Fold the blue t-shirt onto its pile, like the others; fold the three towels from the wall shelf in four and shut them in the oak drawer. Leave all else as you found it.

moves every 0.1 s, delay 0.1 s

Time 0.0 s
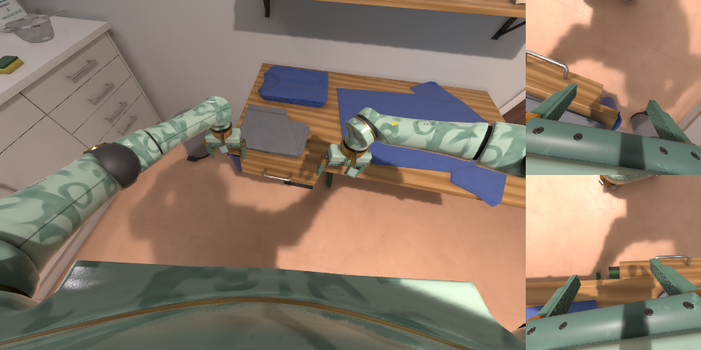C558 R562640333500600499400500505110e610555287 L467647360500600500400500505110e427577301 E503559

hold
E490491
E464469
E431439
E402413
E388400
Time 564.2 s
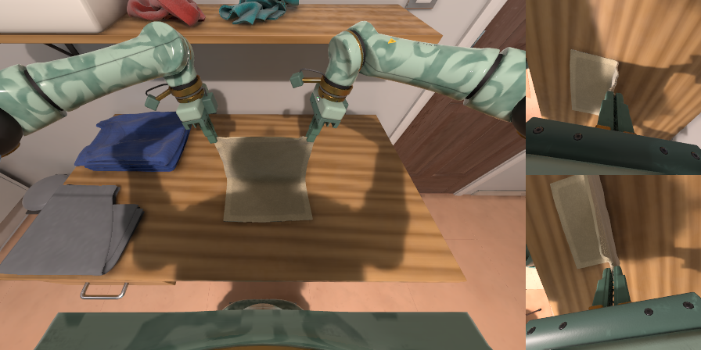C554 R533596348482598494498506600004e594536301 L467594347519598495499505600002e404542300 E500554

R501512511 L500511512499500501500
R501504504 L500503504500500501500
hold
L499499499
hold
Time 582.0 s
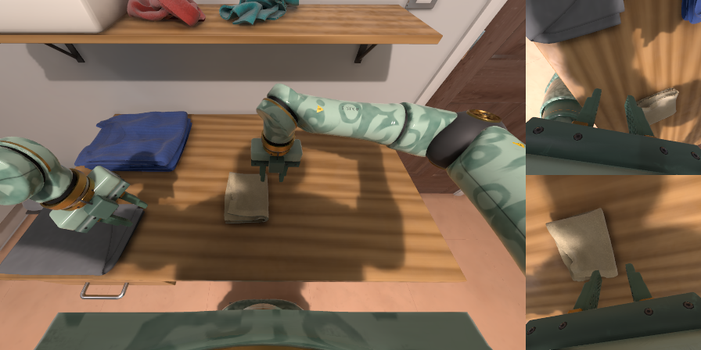C554 R509609323495600500600505501039e581554304 L426605297519597515553477582038e362540241 E500554

R543496494499500501500
R543496495499500502500
R543496495500500502500
R543495494500500502500
R539495494500500502503
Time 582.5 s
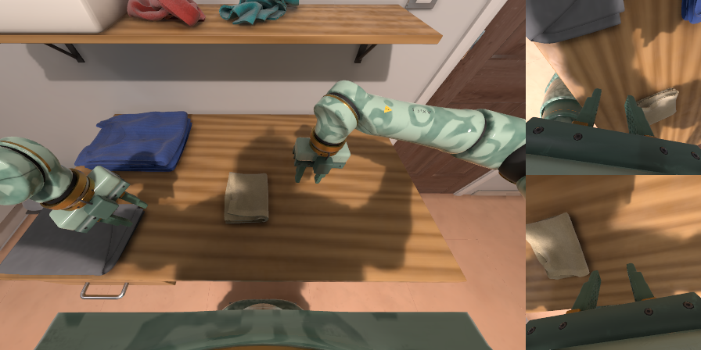C554 R532606320491600500600509501042e604552294 L426605297519597515553477582038e362540241 E500554

R524497497
R508499499
hold
hold
hold
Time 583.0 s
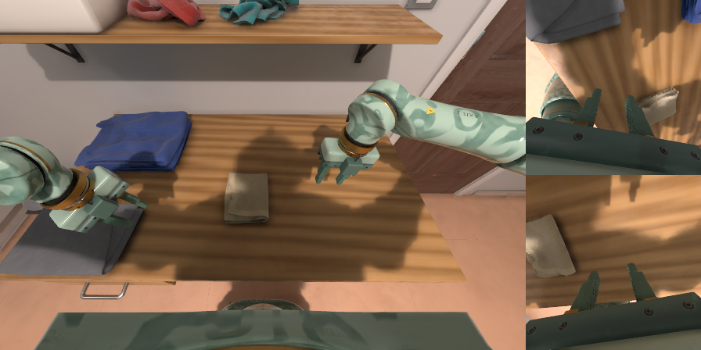C554 R543605319489599500599511501045e614550286 L426605297519597515553477582038e362540241 E500554

hold
hold
L488502499501495503500
L477505499502489506500
L473505498502487507500
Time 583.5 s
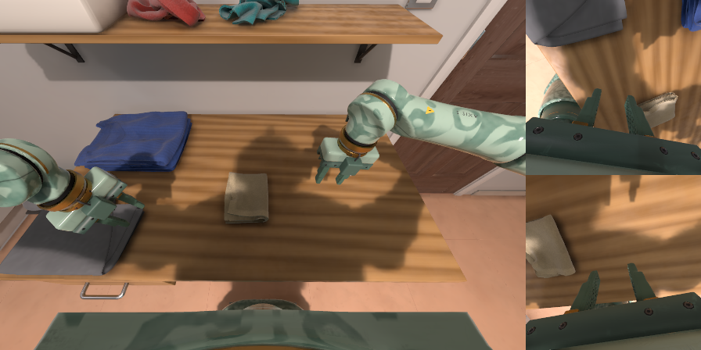C554 R543605319489599500599511501045e613550286 L422605297515597517549478584038e362540240 E500554

L473505499502487508497
L474505499502487508500
L473505498502488507500
L473506495503489507500
L473507493503490507500
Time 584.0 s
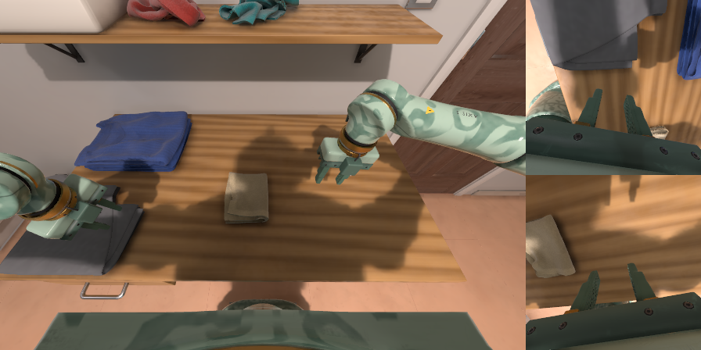C554 R543605319489599500599511501045e613550286 L407608297497597523531479593035e361538233 E500554

L474506492504490507500
L473506492504490507500
L473507492504490507500e500498485
Re499504500 L472507490504490507500e501499485
L469508486506490508500e502496478
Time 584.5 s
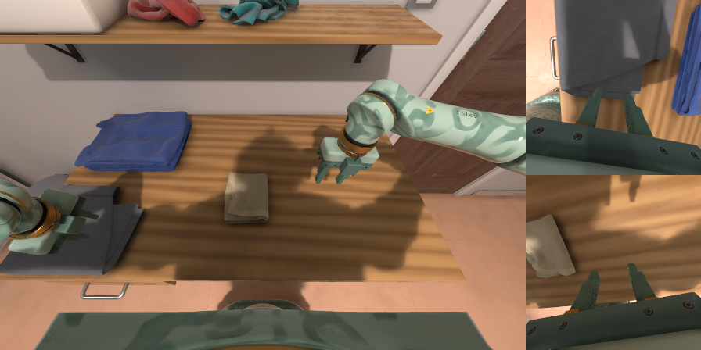C554 R543605319490599500599510501045e613551287 L393612292480594527515475596035e362536225 E500554

L466509480507490509500
L465509478508490509500
L464510476509491509500
L467510474509493508500
L471511471510495506500e510493471
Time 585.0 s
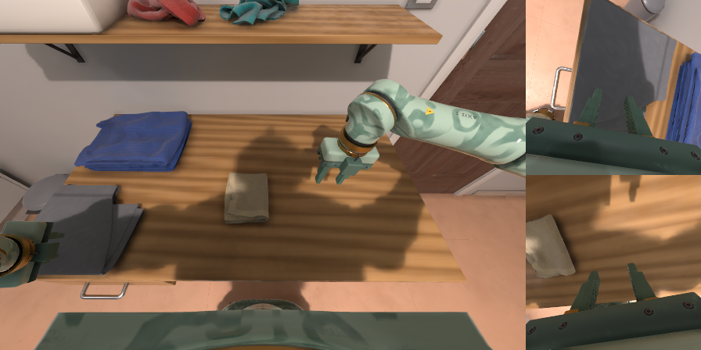C554 R543605319489599500599511501045e613551286 L374618281461585535503463593035e364531212 E500554

L473512470510496506500e510496470
L474512470510496506500e510498473
L481513472509498504500e511502475
L488514473509500503500
L491514473510501502500
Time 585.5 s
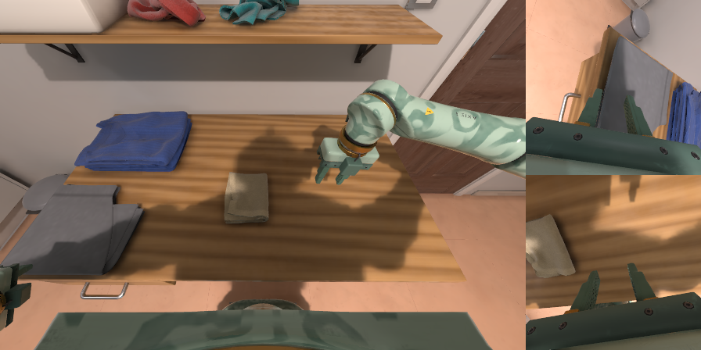C554 R543605319490599500599510501045e613551286 L361625265451574547501447585035e369530197 E500554

L493515474509502502500e512508477
L499516477507503501500e492497514
L505517482507505499500e470489563
L510519486507506496500e468500581
L513520488507506495500e479519571
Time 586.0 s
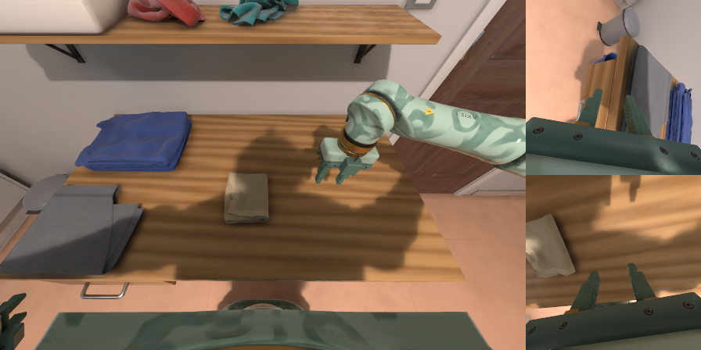C554 R543605319490599500599510501045e613551286 L361634253454565560507435576035e368530201 E500554

L516521489506506493500
L519522492505506491500
L519522495503507491500
L519523495502507491500
L520523495500507489500e503524514
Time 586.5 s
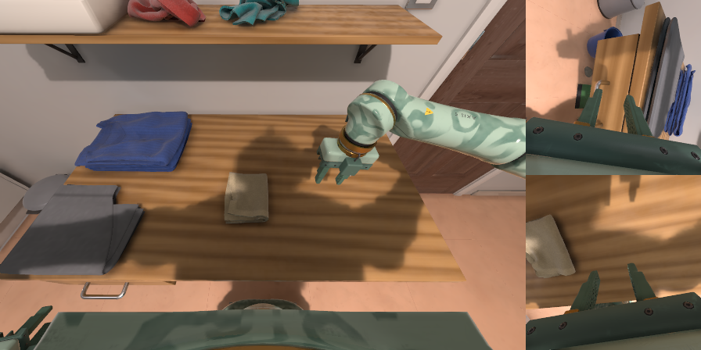C554 R543605319490599500599510501045e613552286 L370646248472565571506427568035e362544228 E500554

L521522497498508487500e503517505
L521521498497508487500e502512503
L520520499497508487500e502511503
L512512499498505492500
L504504499
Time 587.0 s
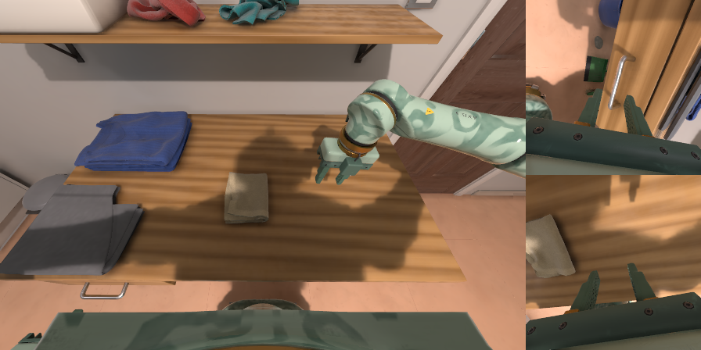C554 R543605319490599500599510501045e613551286 L381658247498570571499429570035e363553233 E500554

hold
L500499500500500500500
L499500501500500500497
L500504507499500500500
L500507514498500500497
